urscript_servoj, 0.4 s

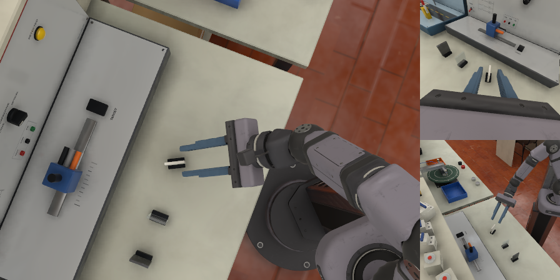R joints 81 21 133 95 47 -147, 316 -363 95, 77 -24 -59, -30 -95 -1, 42. Torso joints 795. Camera 286 -324 970, -3 -7 -100, -92 40 0
servoj([1.4176, 0.3636, 2.3300, 1.6548, 0.8144, -2.5642])
rq_move(171)
set_torso([0.795])

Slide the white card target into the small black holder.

servoj([1.4015, 0.3771, 2.3225, 1.6766, 0.8087, -2.5739])
